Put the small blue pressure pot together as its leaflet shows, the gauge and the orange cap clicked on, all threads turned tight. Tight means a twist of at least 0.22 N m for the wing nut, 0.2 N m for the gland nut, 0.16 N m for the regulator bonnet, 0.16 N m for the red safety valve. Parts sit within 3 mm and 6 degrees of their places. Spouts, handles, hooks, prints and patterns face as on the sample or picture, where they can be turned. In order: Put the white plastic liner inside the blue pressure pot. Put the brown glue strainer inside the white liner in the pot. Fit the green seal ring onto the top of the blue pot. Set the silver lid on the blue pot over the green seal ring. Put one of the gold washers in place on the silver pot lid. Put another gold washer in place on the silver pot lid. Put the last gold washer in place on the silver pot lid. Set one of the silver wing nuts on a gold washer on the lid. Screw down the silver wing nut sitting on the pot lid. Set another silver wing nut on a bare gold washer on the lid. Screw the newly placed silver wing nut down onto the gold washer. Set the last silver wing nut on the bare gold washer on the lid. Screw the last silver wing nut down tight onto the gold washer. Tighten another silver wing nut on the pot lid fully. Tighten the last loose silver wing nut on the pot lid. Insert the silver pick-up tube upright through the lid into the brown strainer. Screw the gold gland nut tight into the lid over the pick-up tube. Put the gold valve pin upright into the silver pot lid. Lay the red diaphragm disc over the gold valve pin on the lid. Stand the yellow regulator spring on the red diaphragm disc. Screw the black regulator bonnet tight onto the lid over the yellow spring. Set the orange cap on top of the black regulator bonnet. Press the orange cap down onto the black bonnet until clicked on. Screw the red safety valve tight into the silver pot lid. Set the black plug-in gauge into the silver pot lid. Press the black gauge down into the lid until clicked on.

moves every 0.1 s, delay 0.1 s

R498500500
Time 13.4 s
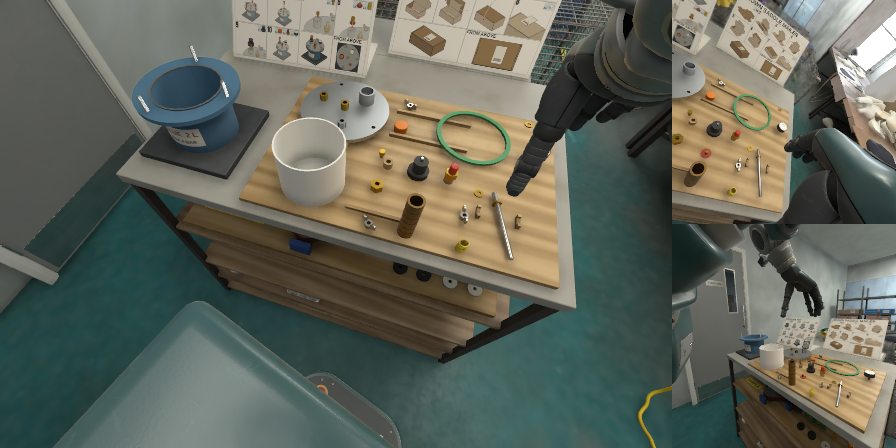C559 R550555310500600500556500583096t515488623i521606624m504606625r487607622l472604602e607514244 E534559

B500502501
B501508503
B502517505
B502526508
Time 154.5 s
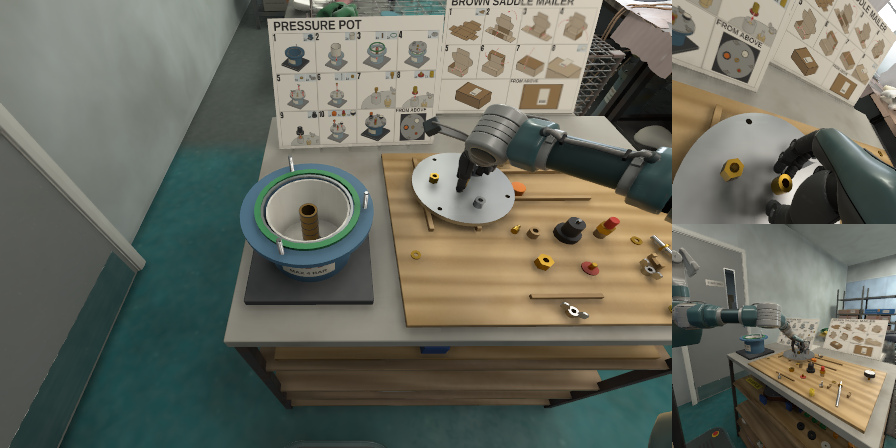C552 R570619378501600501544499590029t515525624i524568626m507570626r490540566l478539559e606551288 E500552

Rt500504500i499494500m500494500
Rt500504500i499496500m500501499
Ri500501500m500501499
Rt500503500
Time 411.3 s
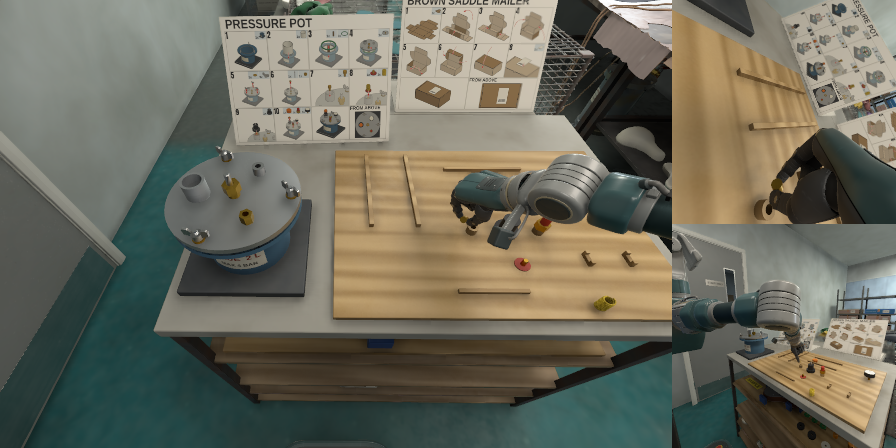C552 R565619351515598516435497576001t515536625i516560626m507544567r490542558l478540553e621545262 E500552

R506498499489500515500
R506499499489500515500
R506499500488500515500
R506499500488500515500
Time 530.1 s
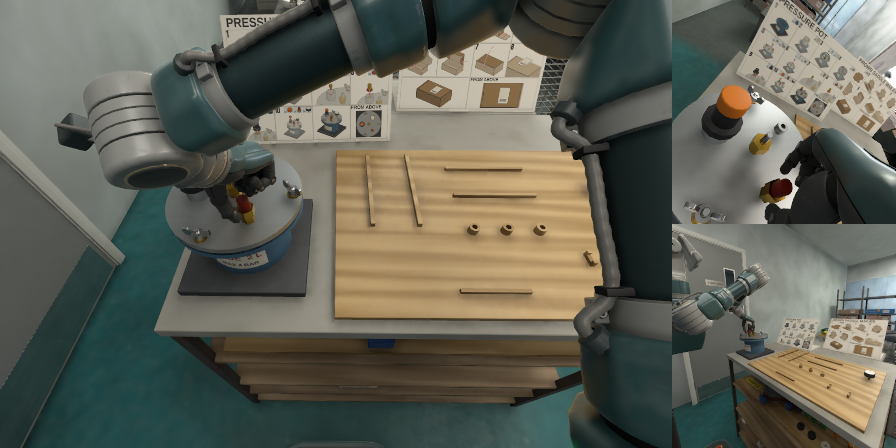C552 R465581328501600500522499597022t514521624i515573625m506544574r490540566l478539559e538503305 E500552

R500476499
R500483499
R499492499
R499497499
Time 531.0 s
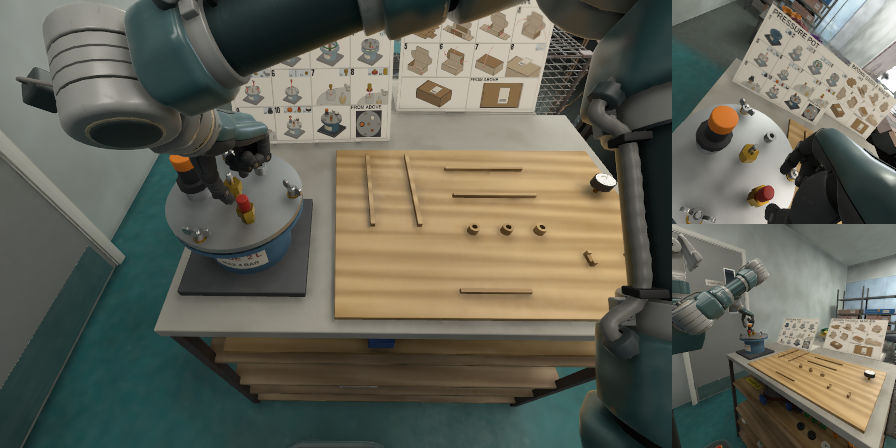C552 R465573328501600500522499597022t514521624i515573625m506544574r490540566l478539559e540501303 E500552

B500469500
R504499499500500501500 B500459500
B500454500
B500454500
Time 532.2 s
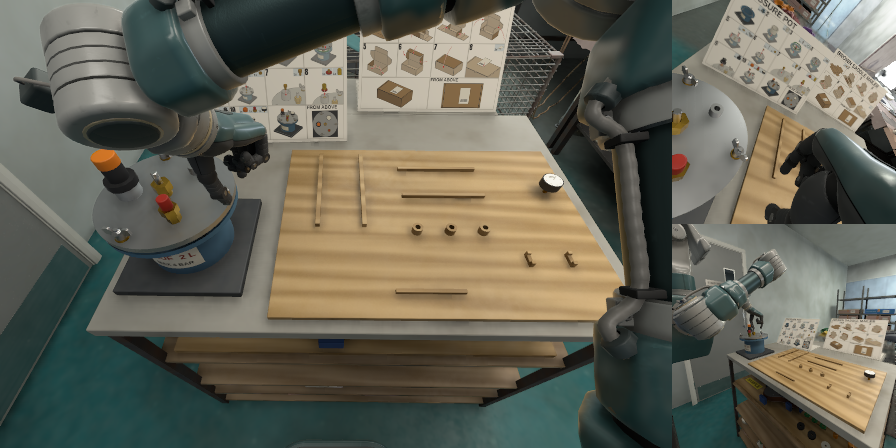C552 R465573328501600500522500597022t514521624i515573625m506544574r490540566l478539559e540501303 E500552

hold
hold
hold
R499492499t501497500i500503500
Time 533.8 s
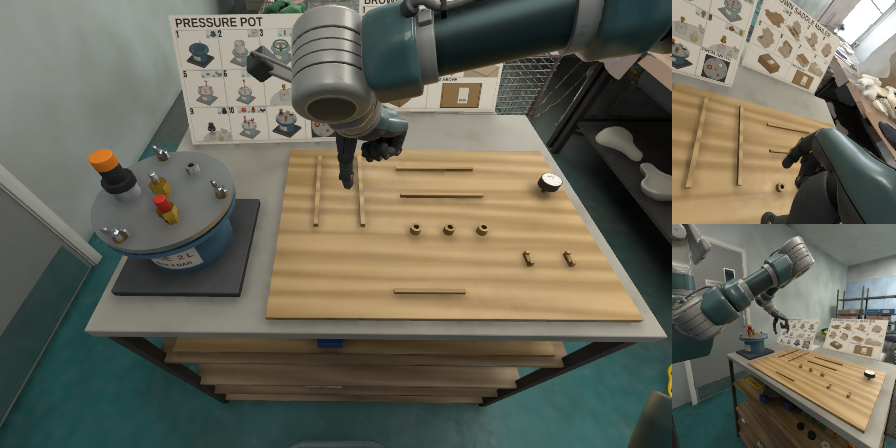C552 R512579343500600500554500584036t515512624i515582625m506544574r490540566l478539559e573505298 E500552

R549513514500510499500e529513491
R548513514501511499500e527513490
R548513514501511499500e526514490
R548512514500510500500e525514489
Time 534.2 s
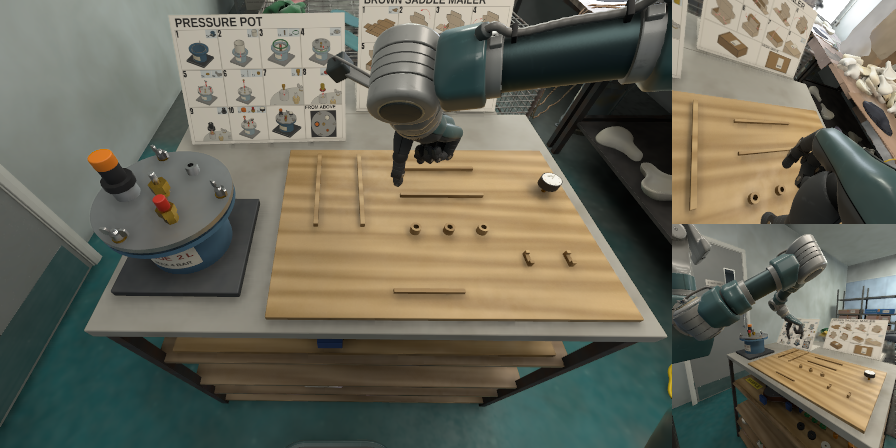C552 R536586351500600500568500573036t515512624i515582625m506544574r490540566l478539559e589512293 E500552

R549512515500510500500e526520490
R549513514500511499500e526526491
R549514514500511499500e521522491
R548513514501510499500e519521491
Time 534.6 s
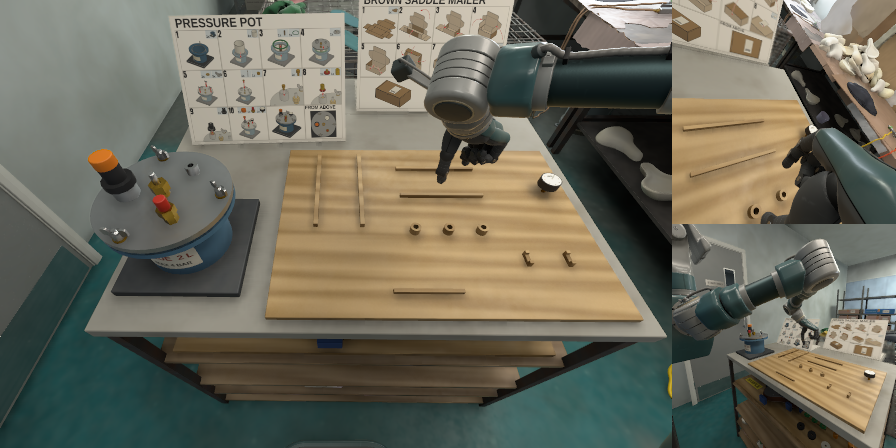C552 R555591357500600499578500563036t515512624i515582625m506544574r490540566l478539559e597519290 E500552

R548512514501510499500e518524492
R549512514500511500500e514520493
R549512514500511500500e509514495
R549512514501510499500e506510497
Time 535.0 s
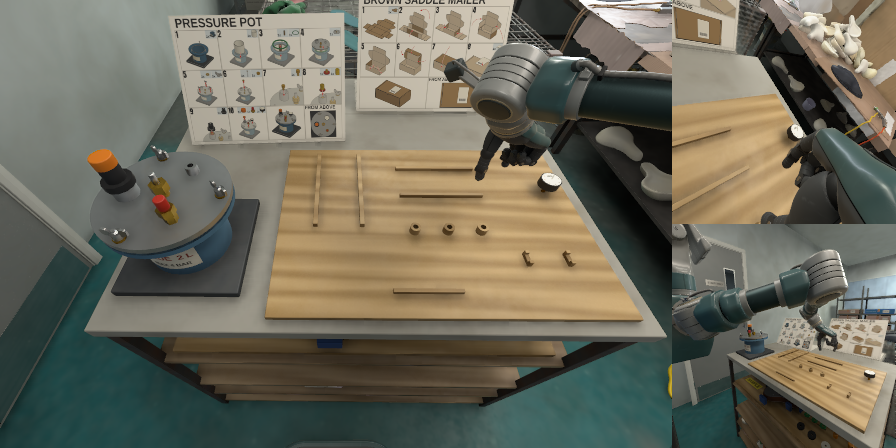C552 R577597364500600500587500550036t515512624i515582625m506544574r490540566l478539559e604528286 E500552

R549513514501510499500
R548512514501511499500e504518501
R549512514500511500500
R549512514500510500500
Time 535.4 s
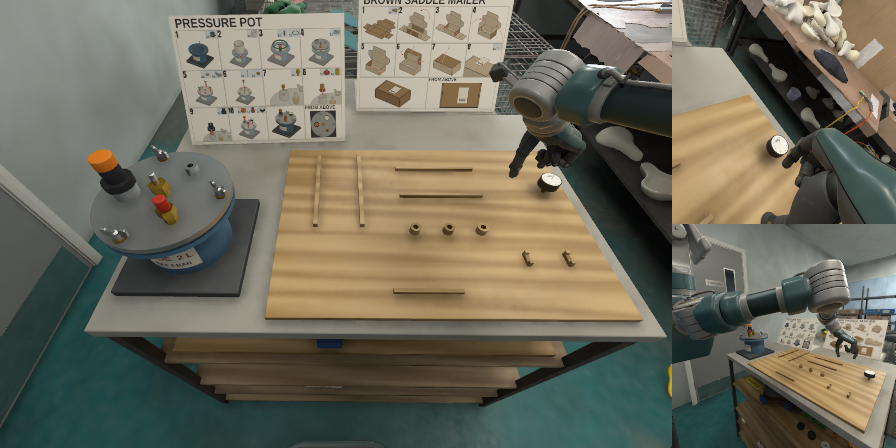C552 R598603371500600500593500535036t515512624i515582625m506544574r490540566l478539559e606533285 E500552

R547512514501510499500
R541514511501509499500
R532515509501507499500
R517514505501504499500
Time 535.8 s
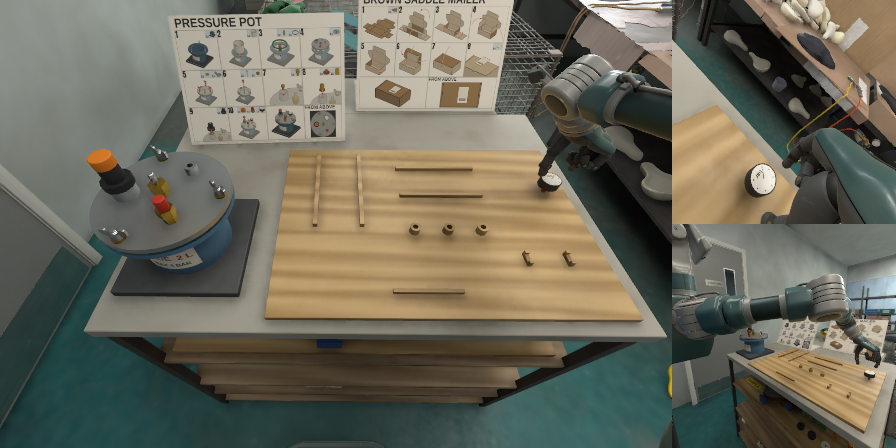C552 R618609376500600499598500522036t515512624i515582625m506544574r490540566l478539559e605540288 E500552

R505512501
R499506499
R498501499
hold
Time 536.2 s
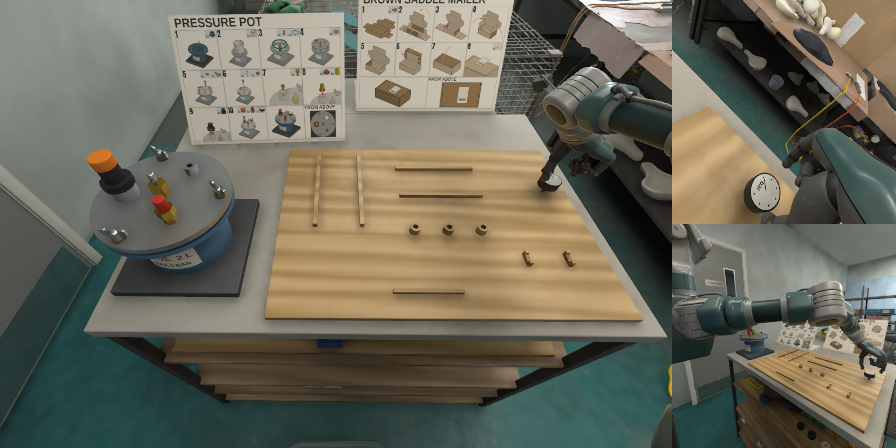C552 R621613378501600500598499520036t515512624i515582625m506544574r490540566l478539559e604543290 E500552

hold
hold
hold
R498498499
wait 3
R497506500
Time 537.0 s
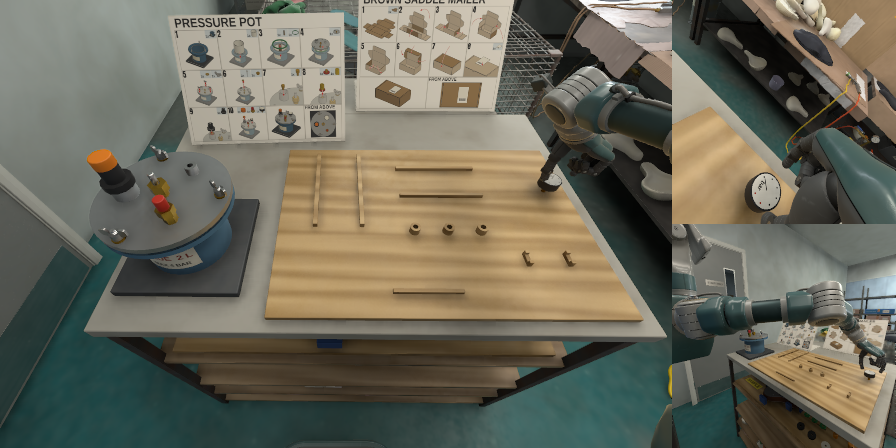C552 R621613378501600500598499520036t515512624i515582625m506544574r490540566l478539559e604543290 E500552

R496512502e493504509
R496513502500500501500
R497510501
R499506499
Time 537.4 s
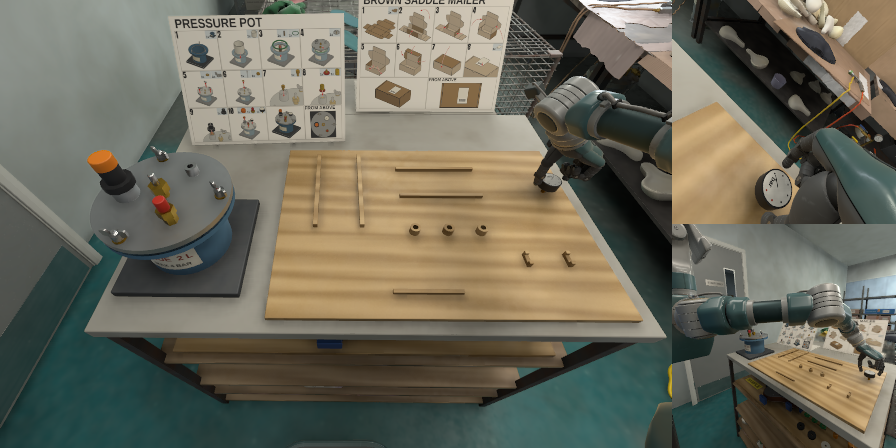C552 R620618379500600500598500520036t515512624i515582625m506544574r490540566l478539559e602544292 E500552

R499501499
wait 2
Rt500506500i500495500
hold
Ri500495500
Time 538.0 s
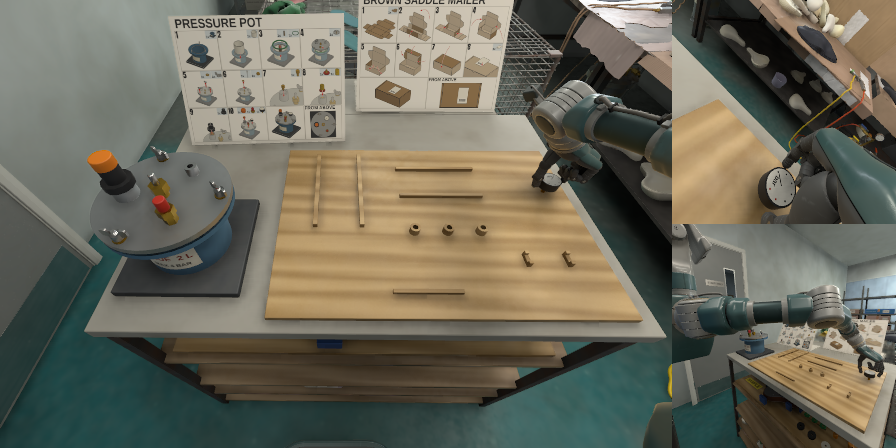C552 R620619379500600500598500520032t515515624i515580625m506544574r490540566l478539559e602545293 E500552

Rt500504500i500495500
hold
Rt500503500i500496500
Rt500502500
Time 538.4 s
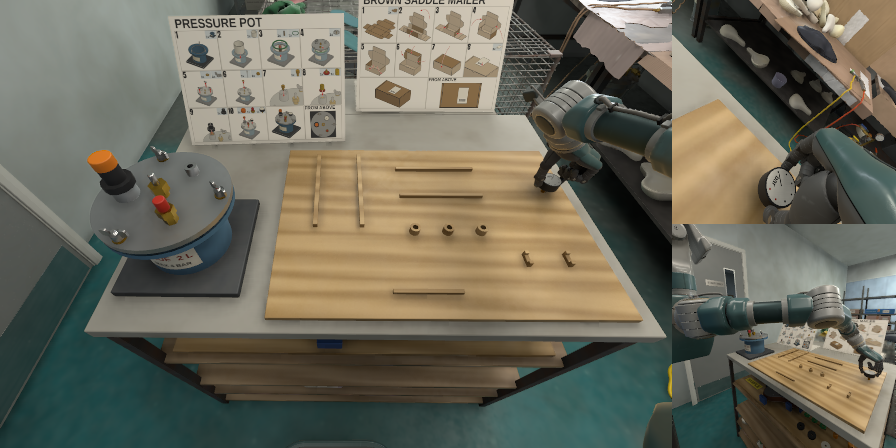C552 R620619379500600500598500520025t515518624i515575625m506544574r490540566l478539559e602545293 E500552

Rt500508499i501491499m500500498r500501498l501501499
Rt501515497i502485497m500500497r500500497l501501497
Rt501516497i502484497m500500497r500500497
Rt501518497i502483496m500500497r500500497l501500497
Rm500500497r500500497
Rm500500497r500500497l500500498
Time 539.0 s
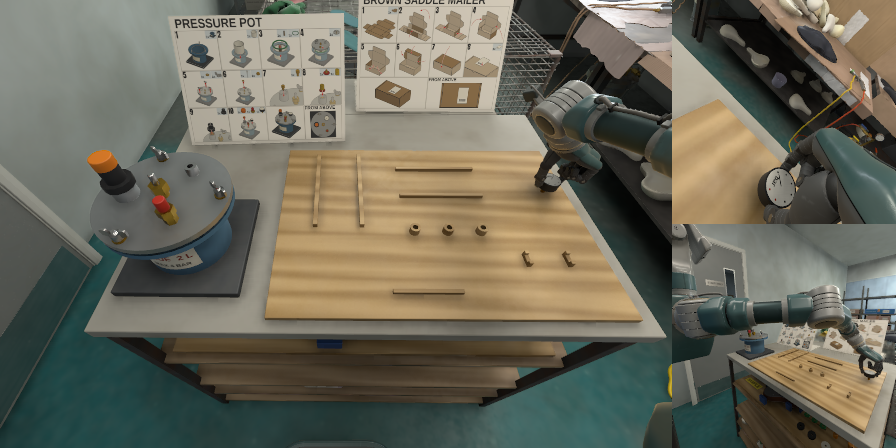C552 R620619379500600500598500520023t515520624i516573625m506544570r490540562l479540556e602545293 E500552

R499499499m500500497r500500497l500500498
hold
R499495499m500500497r500501497l500501498
R499487499
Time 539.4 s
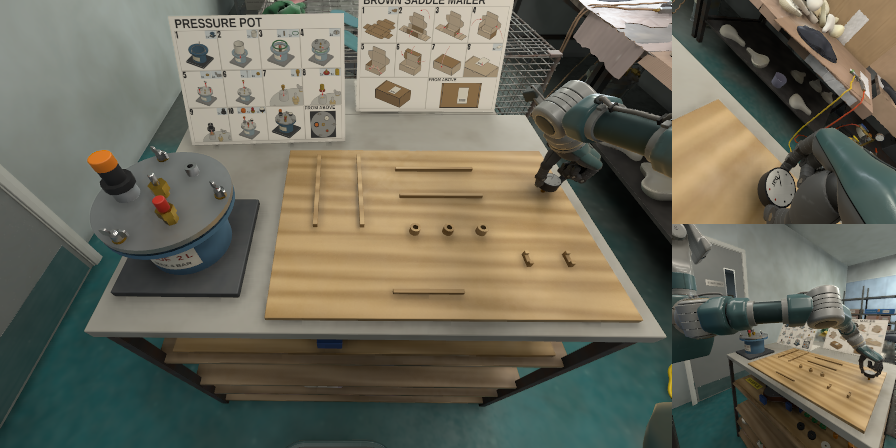C552 R620619379500600500598500520023t515520624i516573625m506544567r490540559l479540554e602545293 E500552

R492480498500497500500m500500497l500501498
R481477497500492500500m500501498r499501499
R471480496500487500500
R463485495500484500500
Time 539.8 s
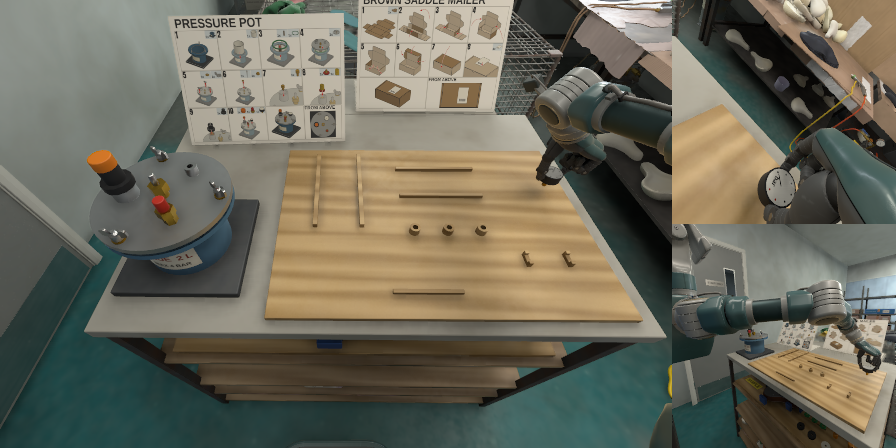C552 R616613379500600500597500525023t515520624i516573625m506544564r490541557l479541552e603542290 E500552

R460490495500482500500m500501499r500501499l500501499e505492492
R459491495500481500500e503491494
R459491494500481500500
R459491494500482500500
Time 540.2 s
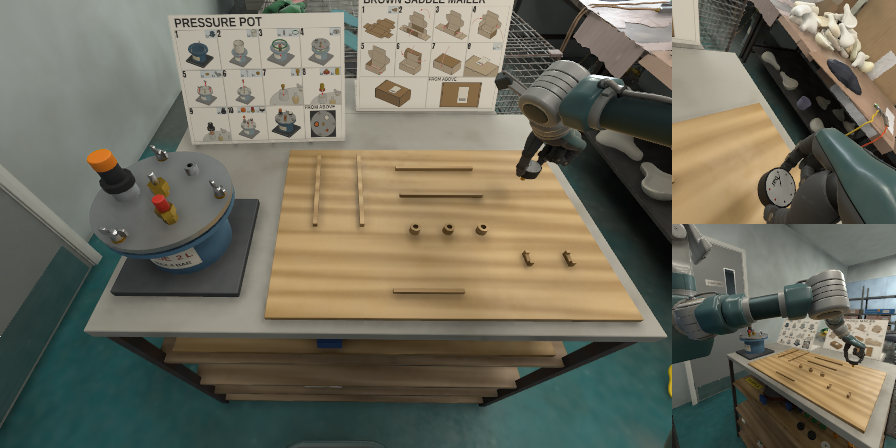C552 R598607377500600500585500553024t515520624i516573625m506546563r490542556l478542551e606537286 E500552

R460491495500482500500
R459491495500481500500e500495499
R459491495500481500500e499494500
R459490495500482500500e498495501
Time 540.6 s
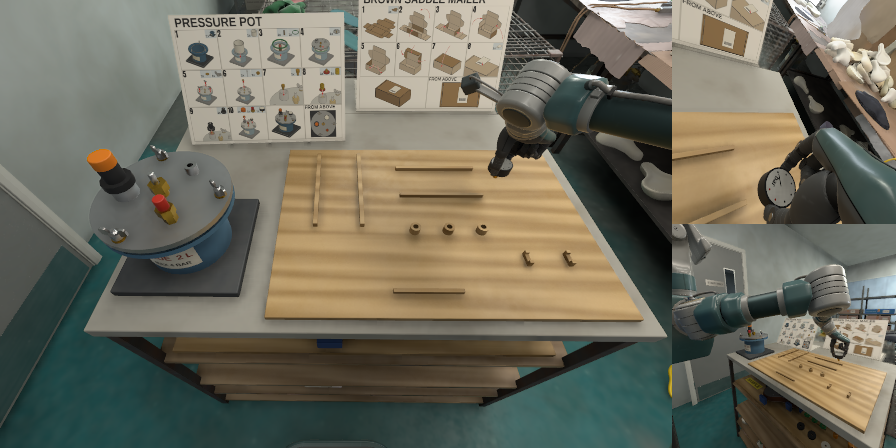C552 R583604375500600500570500572024t515520624i516573625m506546563r490542556l478542551e607535285 E500552

R459490495500482501500e497496502
R459491495500481501500e497495502
R460491495500481500500
R460491495500482500500
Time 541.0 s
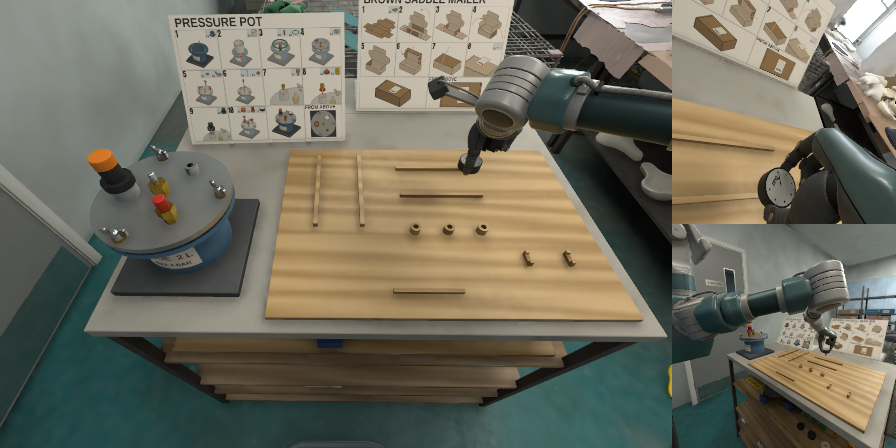C552 R565600373500600500547500588024t515520624i516573625m506546563r490542556l478542551e605533286 E500552

R459491495500482500500
R459491494500481500500
R459491495500481501500e492495507
R459491495500482501500e490493508
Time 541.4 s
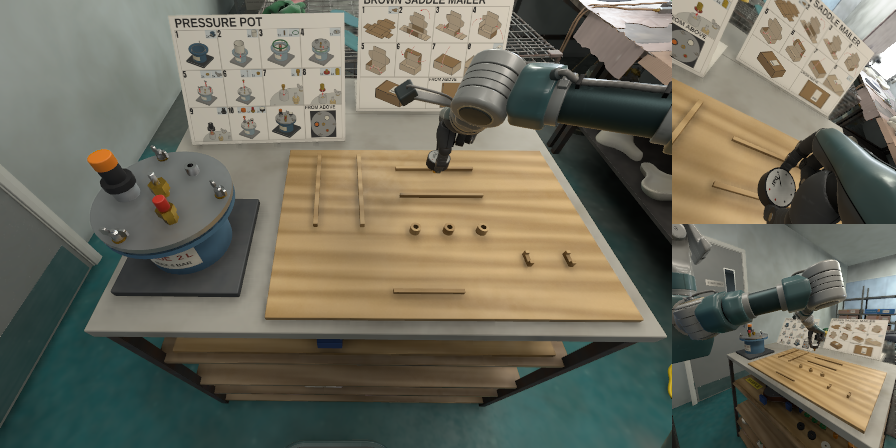C552 R548597371501600500521500598024t515520624i516573625m506546563r490542556l478542551e603531289 E500552

R460490495501482500500t502517496r500501500e490496509
R460491495500482500500e489497510
R460491494500481500500e488496510
R459491495500481500500e488497510
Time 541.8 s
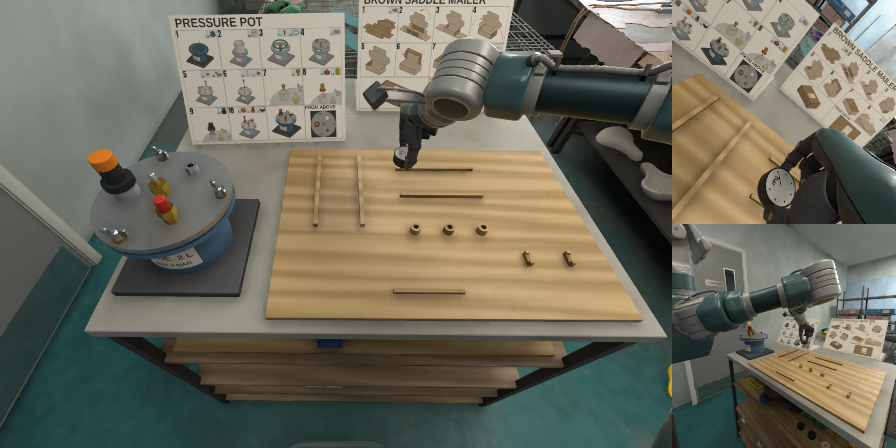C552 R531593369500600500493500600024t516520624i516573625m506546563r490543556l478542550e598529293 E500552

R459491495500482500500e486497511
R459491495500482501500e485498512
R460490495501481501500e484498512
R460491494501481500500
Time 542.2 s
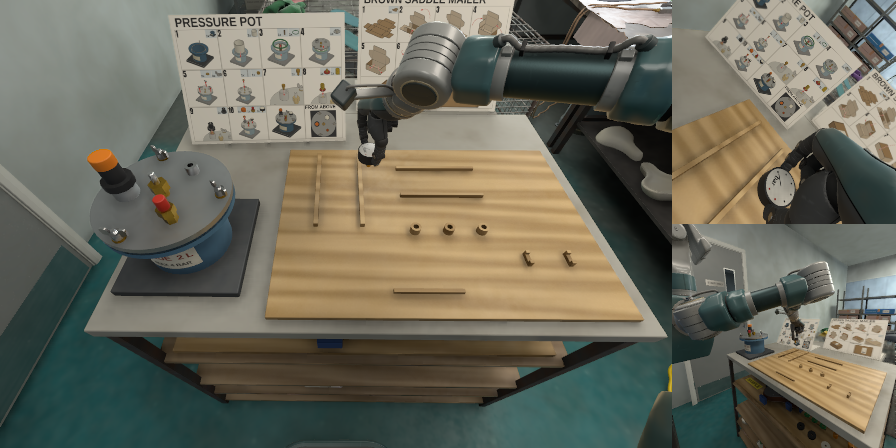C552 R513589367500600500465500594024t516520624i516573625m506546563r490543556l478542550e591527298 E500552

R460491495500482500500
R459491495500482500500
R460491495500482500500
R460491495500482500500e477503513
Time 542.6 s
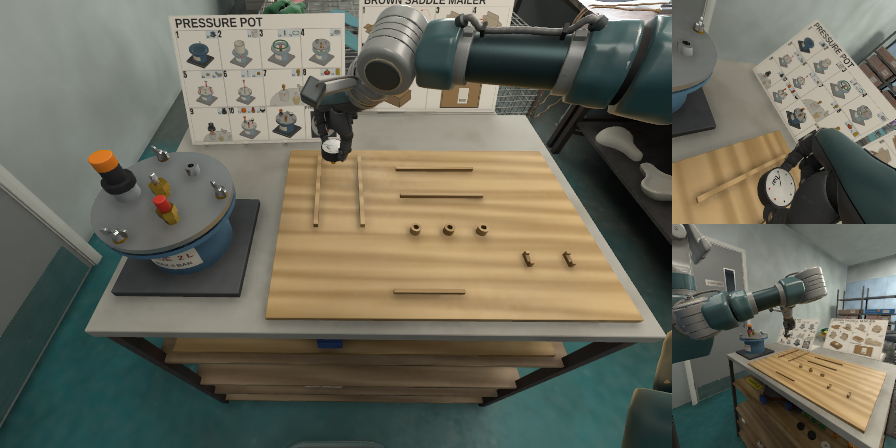C552 R496586365500600500440500580024t516520624i516573625m506546563r490543556l478542550e583527304 E500552

R460491495501482501500e475503513
R459492494501481501500e474506513
R460491495500481500500
R460491495500482500500
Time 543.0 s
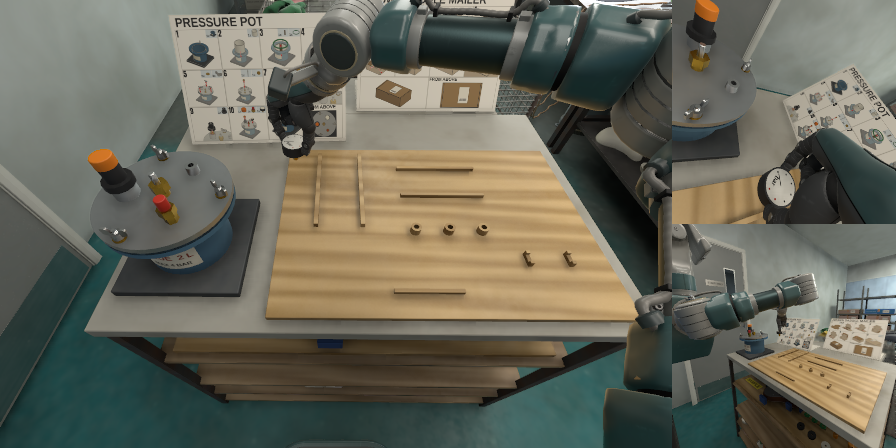C552 R476582362500600500418500558024t516520624i516573625m506546563r490543556l478542550e569529311 E500552

R460492494501482500500
R459492494501482500500
R459491495500482500500e460508510
R460491495500481500500e457506508
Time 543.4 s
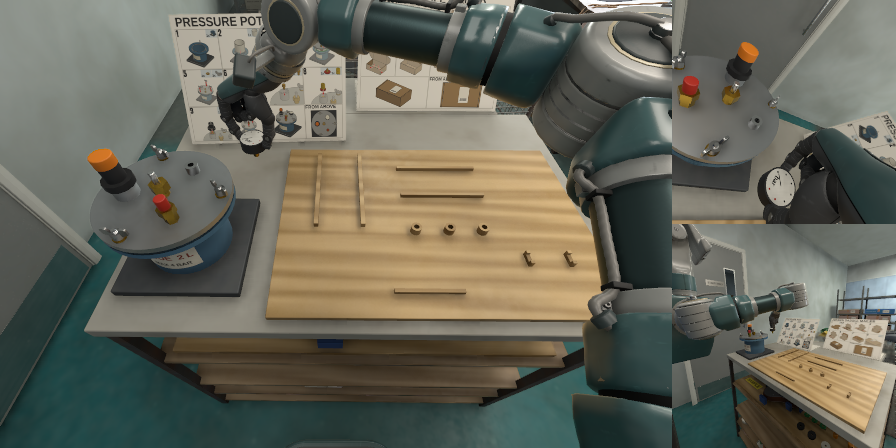C552 R461578361500600500407500536024t516520624i516573625m506546563r490543556l478542550e558532315 E500552

R460492495501481500500
R460492495501482500500
R462494495500483500500
R466498495500485500500
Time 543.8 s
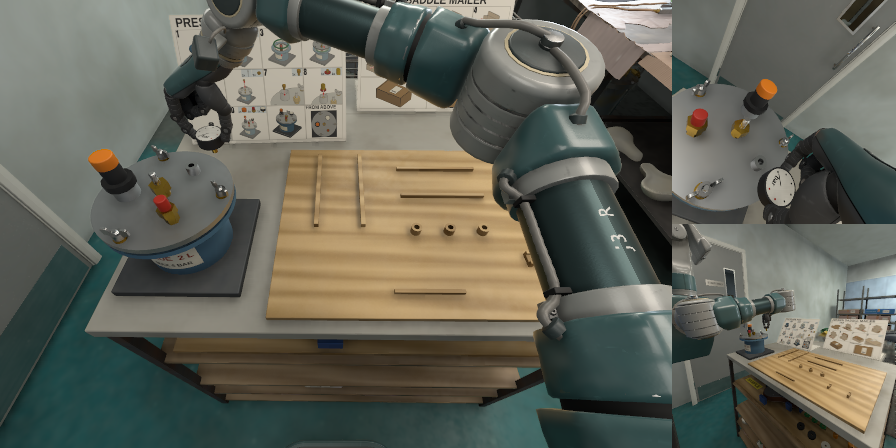C552 R444575359500600500400500509024t516520624i516573625m506546563r490543556l478542550e539535317 E500552

R476504496501489500500
R489510497
R499510499
hold
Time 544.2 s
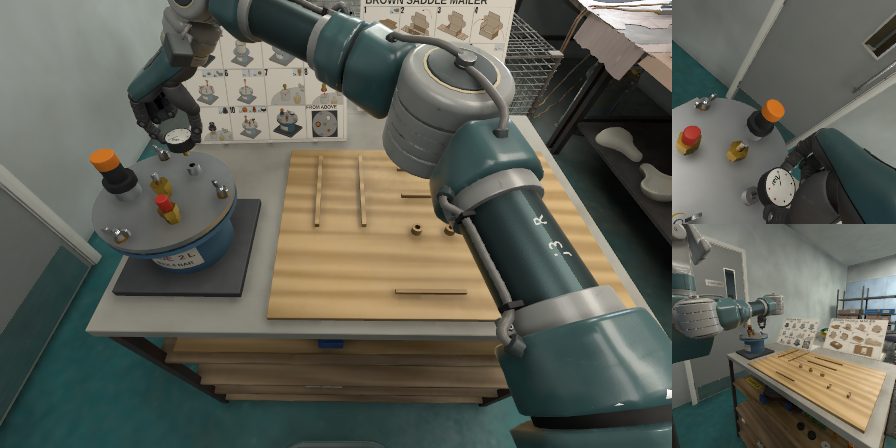C552 R434577357500600500400500492024t516520624i516573625m506546563r490543556l478542550e526539316 E500552

hold
hold
hold
hold
hold
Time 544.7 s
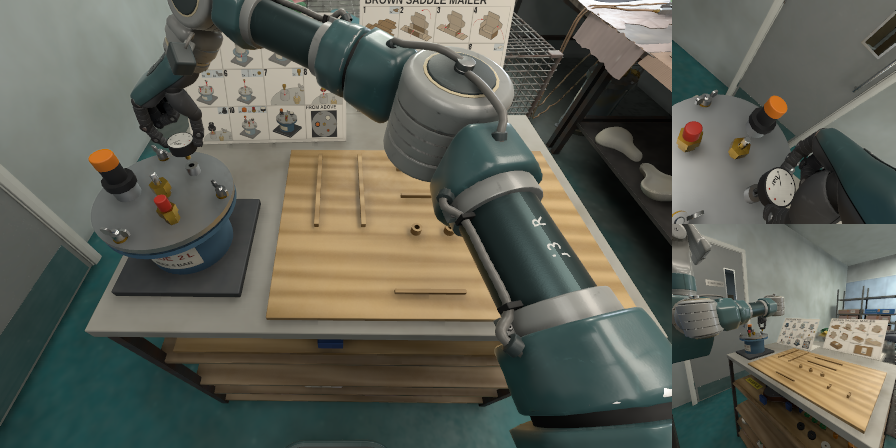C552 R434578358500600500400500493024t516520624i516573625m506546563r490543556l478542550e526539316 E500552

R501500499
hold
R501500498
R500500498500499500500
hold
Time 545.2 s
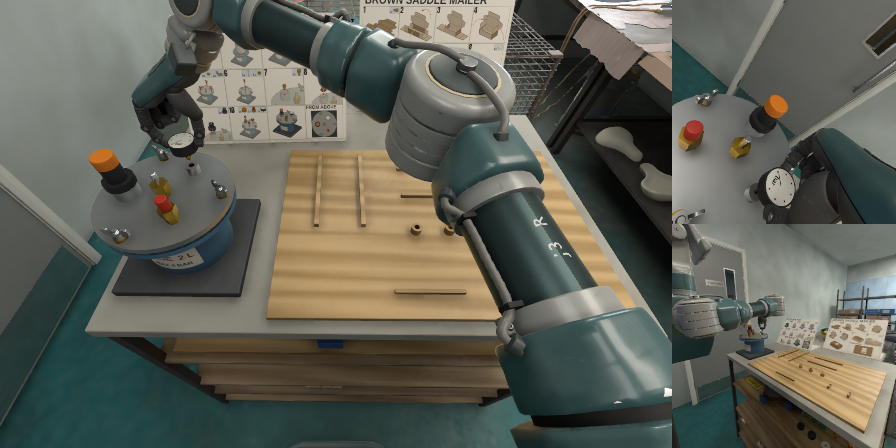C552 R434578357500600500400500493024t516520624i516573625m506546563r490543556l478542550e526540316 E500552

hold
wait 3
R501500496499499500500
R502501494499499499500
R502502494499498499500
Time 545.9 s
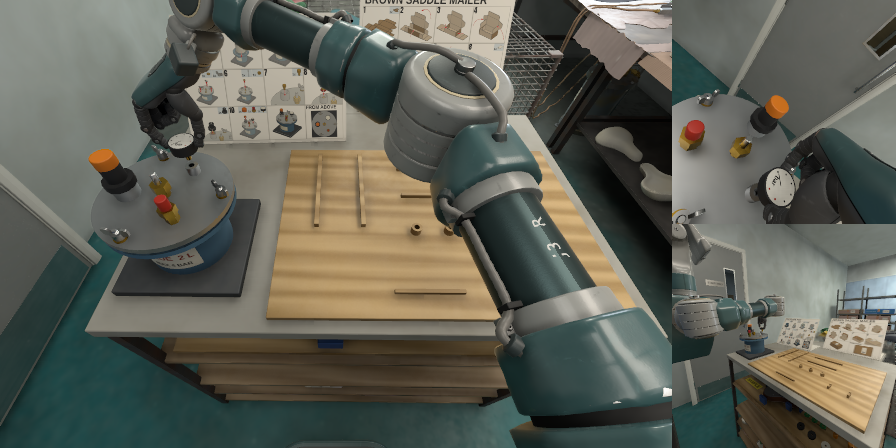C552 R435578357500600499400500491024t516520624i516573625m506546563r490543556l478542550e526540317 E500552

R501502495
hold
hold
R501499498
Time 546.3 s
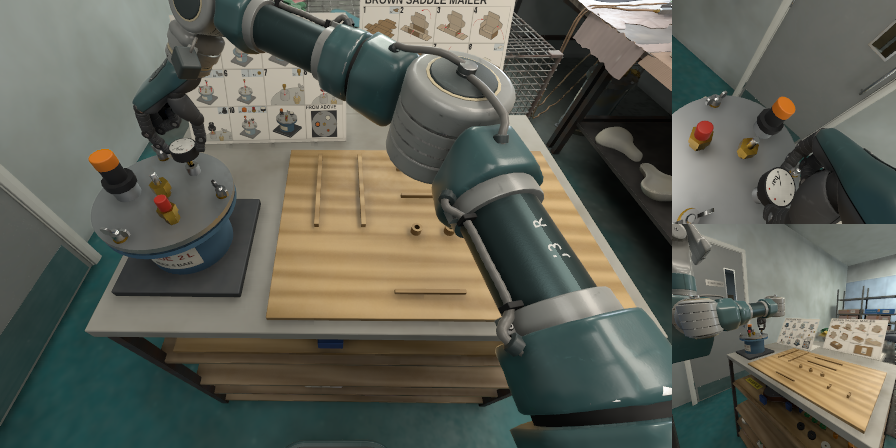C552 R435579356501600499401501490024t516520624i516573625m506546563r490543556l478542550e527540317 E500552

hold
R500499499
hold
hold
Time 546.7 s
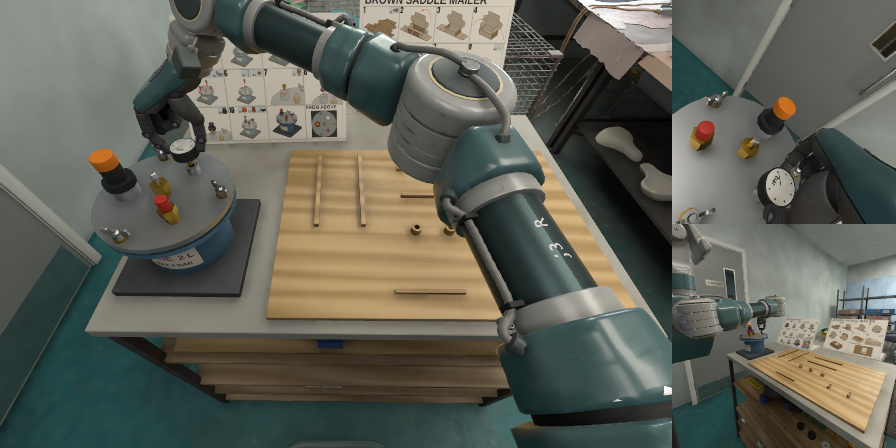C552 R435579355501600499401501490024t516520624i516573625m506546563r490543556l478542550e527540317 E500552

R500502498
R500505498
R500506499500500499500e498501499
R501506499e497499500
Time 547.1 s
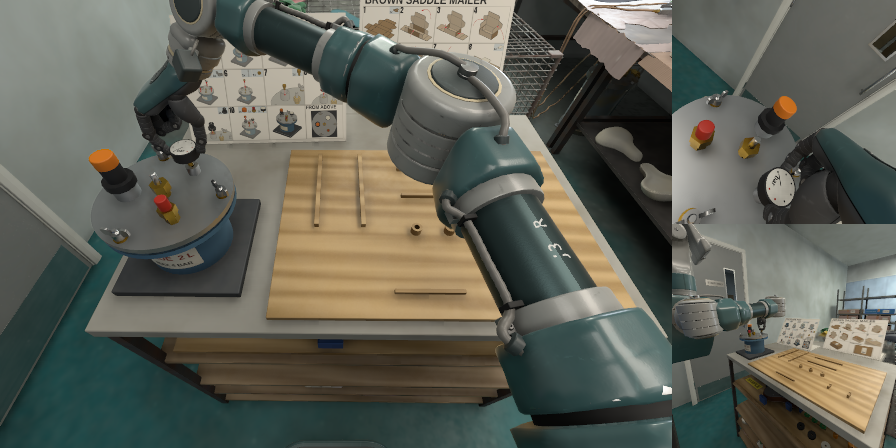C552 R435580355501600499401501490024t516520624i516573625m506546563r490543556l478542550e527541317 E500552

R500505498
R500504499
R500502499
hold
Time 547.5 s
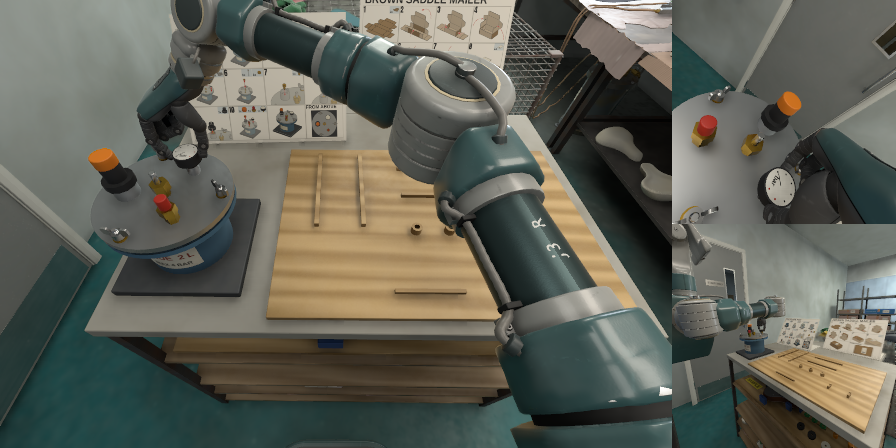C552 R435582355502600499401501490024t516520624i516573625m506546563r490543556l478542550e527541317 E500552

hold
hold
hold
hold
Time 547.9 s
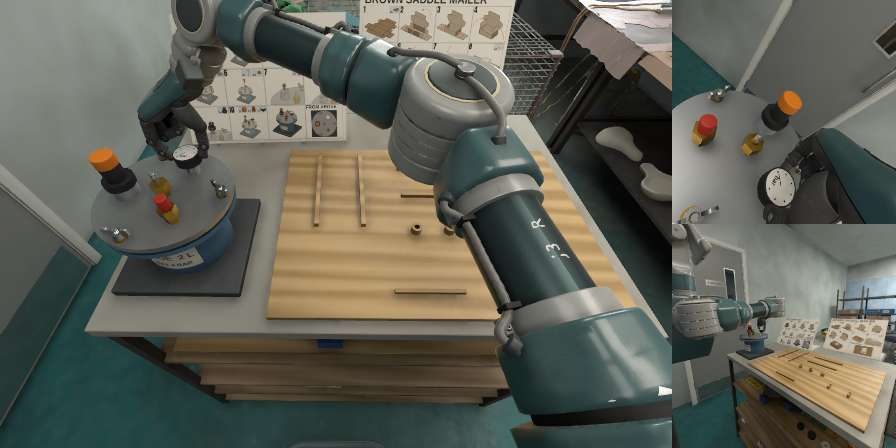C552 R435583355502600499401501490024t516520624i516573625m506546563r490543556l478542550e527541317 E500552

hold
Rt500510498i500491498
Rt500501500i500499500
Rt500499500i500501500
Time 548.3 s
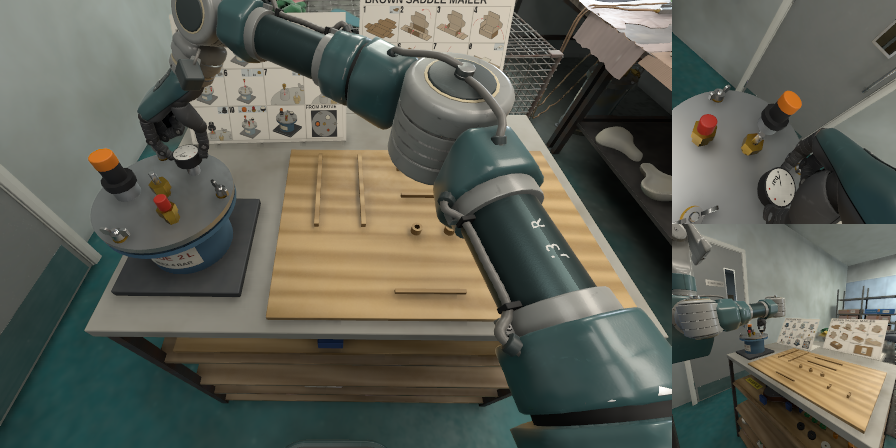C552 R435583355502600499401501490026t516519624i515574625m506546563r490543556l478542550e527541317 E500552

Rt500498500i501501500
Rt500498500i500502500
Rt500498500i500502500
Rt500493500i500507500m500499504r500499502l500499501
Ri500506500m500498507r500499504l501498505
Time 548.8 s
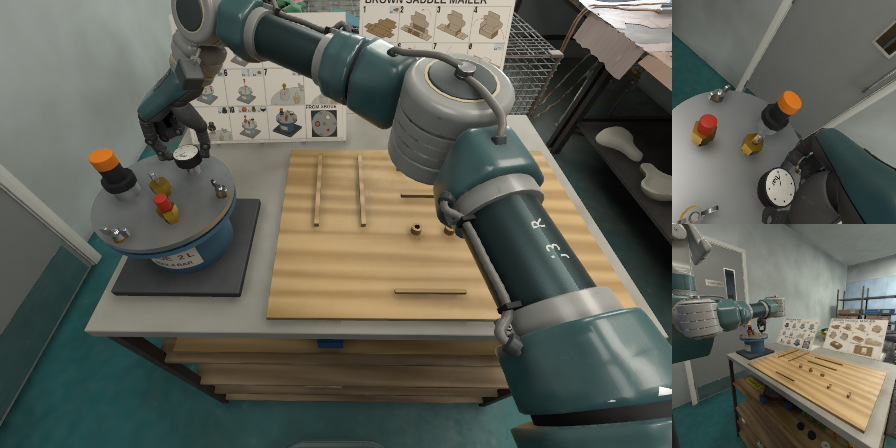C552 R435583355502600499401501490029t516517624i515577625m506546563r490543556l478542550e527541317 E500552

Rm500498507l500498504
Rm500499507r500498506l501499506
Rt499500500m500500505
Rr500500503l501500504
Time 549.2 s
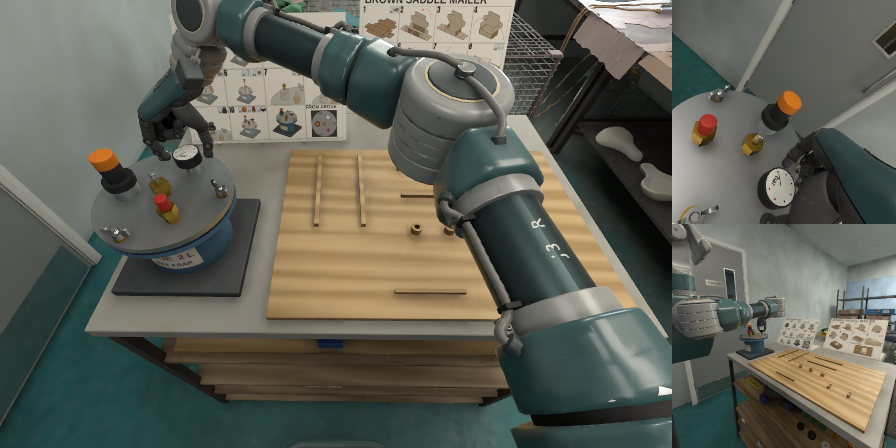C552 R435583355502600499401501490036t516511624i515582625m506543572r490541562l479539556e527541317 E500552

Rr500500502l500500502
Rm500500501r500500502
hold
R500497499
R500489499
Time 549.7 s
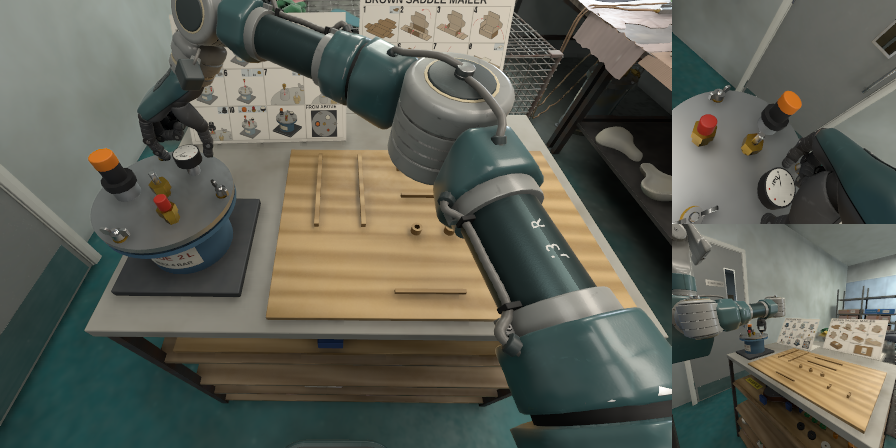C552 R435582355502600499401501490036t515511624i515582625m506543574r490540565l479539559e527541317 E500552

R506485499
R517489499
R523495500
R519501500
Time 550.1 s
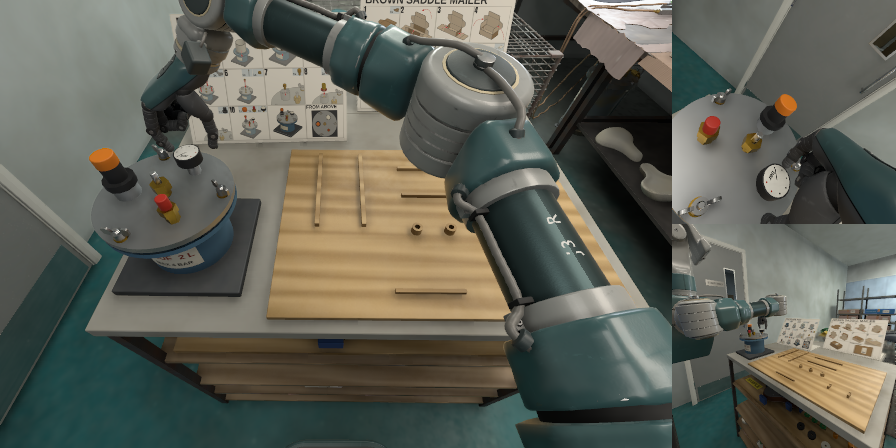C552 R440578356502600499401502490036t515511624i515582625m506543574r490540566l479539559e530539317 E500552

R511504499
hold
hold
hold
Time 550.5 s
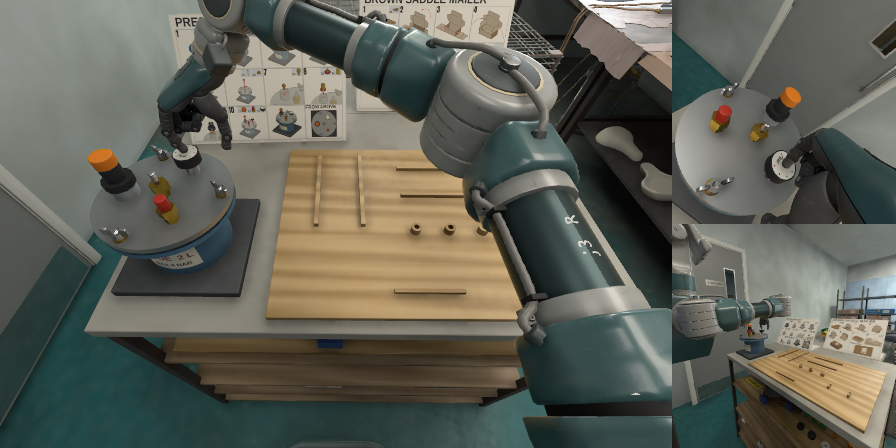C552 R444579356501600499401501490036t515511624i515582625m506543574r490540566l479539559e536540318 E500552

hold
R500504499
R500508499
R500512499
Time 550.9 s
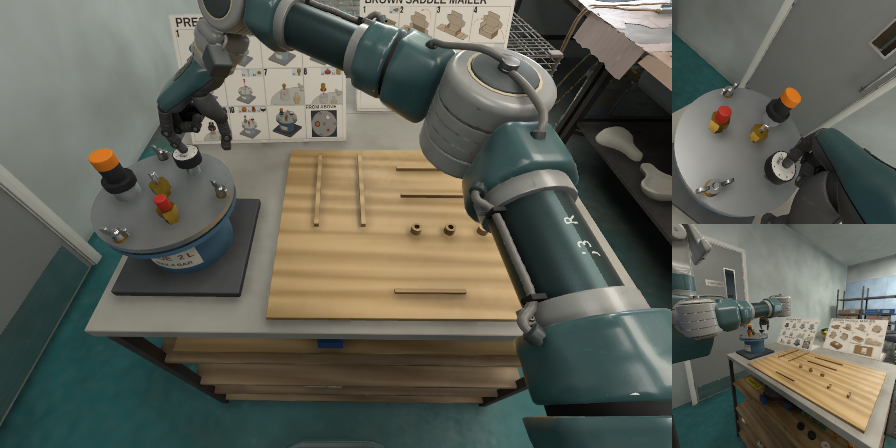C552 R444579356500600499401500490036t515511624i515582625m506543574r490540566l479539559e536540318 E500552

R500515499
R500515499
Ri500500501
hold
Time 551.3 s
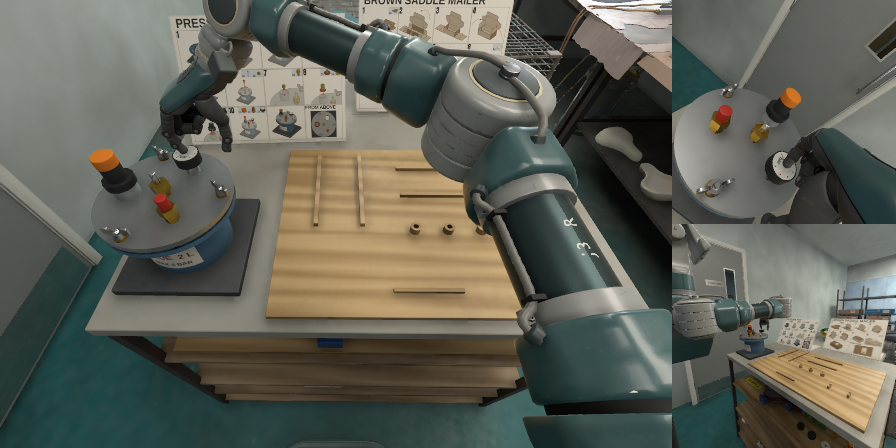C552 R443580357498600499401498490036t515511624i515582625m506543574r490540566l479539559e536542319 E500552

hold
R500507500e497498499
R500501500e495493499
R499497499e495493499
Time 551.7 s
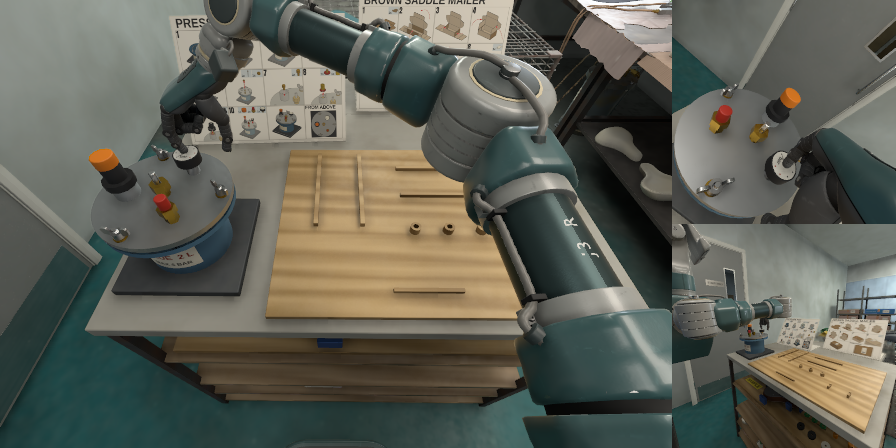C552 R444580357499600498401499490037t515511624i515583625m506543574r490540566l479539559e536542319 E500552

R499493498e496494499
R499493498500500499500e497496499
R500496498e498496499
Re498500500
